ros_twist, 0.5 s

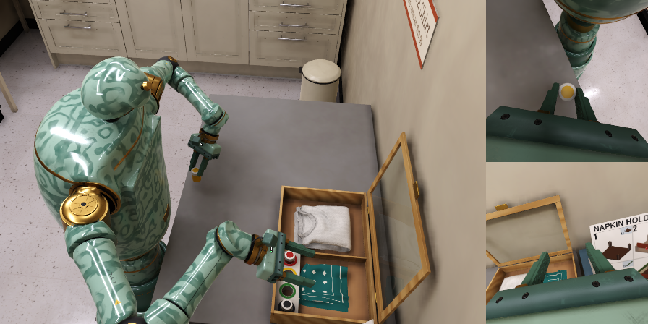R 577 -246 322, 93 -1 -36, -1 -100 1, 69. L 190 245 87, -30 -43 -85, -82 57 1, 31. Base. Camera 501 -816 1261, -9 69 -72, 99 12 -1

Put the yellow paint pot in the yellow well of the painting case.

right_twist: {linear: {x: 0.000, y: 0.000, z: 0.000}, angular: {x: 0.00, y: 0.00, z: 0.00}}
right_gripper: {position: 0.069}
left_twist: {linear: {x: 0.119, y: -0.116, z: 0.095}, angular: {x: 0.00, y: 0.00, z: 0.27}}
left_gripper: {position: 0.027}
cmd_vel: {linear: {x: 0.000, y: 0.000}, angular: {z: 0.000}}
